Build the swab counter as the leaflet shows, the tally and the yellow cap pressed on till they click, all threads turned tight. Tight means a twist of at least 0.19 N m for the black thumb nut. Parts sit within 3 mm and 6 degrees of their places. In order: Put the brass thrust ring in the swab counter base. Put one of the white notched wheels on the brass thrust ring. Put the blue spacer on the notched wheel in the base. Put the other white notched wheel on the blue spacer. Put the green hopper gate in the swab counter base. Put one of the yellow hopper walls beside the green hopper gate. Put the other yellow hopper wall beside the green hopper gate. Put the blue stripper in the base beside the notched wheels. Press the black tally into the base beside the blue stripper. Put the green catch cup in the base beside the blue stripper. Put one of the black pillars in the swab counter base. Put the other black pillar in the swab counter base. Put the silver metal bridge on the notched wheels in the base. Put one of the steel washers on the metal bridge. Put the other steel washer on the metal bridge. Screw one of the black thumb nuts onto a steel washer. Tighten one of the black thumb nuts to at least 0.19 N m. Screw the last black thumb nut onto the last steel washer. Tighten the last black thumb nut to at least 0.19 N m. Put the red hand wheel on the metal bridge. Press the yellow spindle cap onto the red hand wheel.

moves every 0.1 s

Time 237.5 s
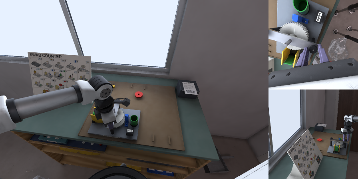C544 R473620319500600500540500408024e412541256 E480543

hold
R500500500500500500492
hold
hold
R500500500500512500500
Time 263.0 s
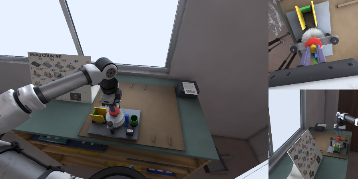C544 R476614337500600499514501599019e412558274 E480543

hold
hold
R500508500
R500515500500500501500
R500515500
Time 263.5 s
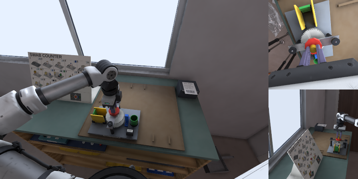C543 R476616337499600500514500599019e412559275 E480543

R500514500
hold
hold
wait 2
R500504500
R500499500
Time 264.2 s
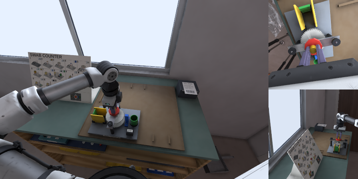C543 R476617337499600500514500599019e412559275 E480543

R500498500
hold
hold
R500498500500500500511
hold
hold
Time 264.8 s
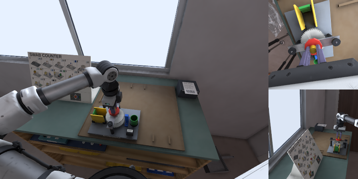C544 R476617337499600500514501599020e412558275 E480543

hold
hold
R500500500
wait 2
R500494500
R500485500500500500540
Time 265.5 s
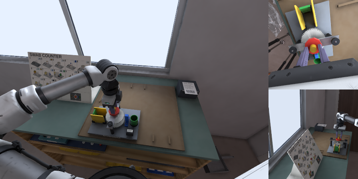C544 R476614337499600500514501599030e412558275 E480543

R500471500500500500540
R500460499500500500540
R500456499500500500540
R500460500500500500540
R500470500500500500540
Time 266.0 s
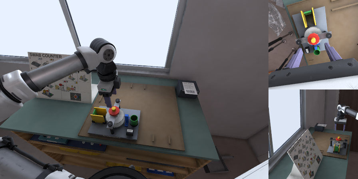C544 R476595337499600500514500599071e414549274 E480543

R500479500500500500540
R500489500
hold
hold
hold
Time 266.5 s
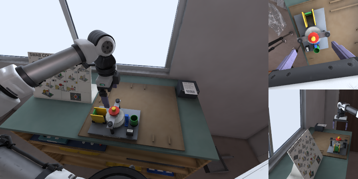C544 R476591337499600500514500599109e414547273 E480543

hold
hold
R500500500
hold
hold
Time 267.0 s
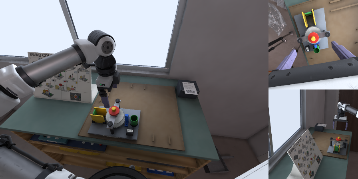C544 R476591337499600500514500599109e414547273 E480543

done
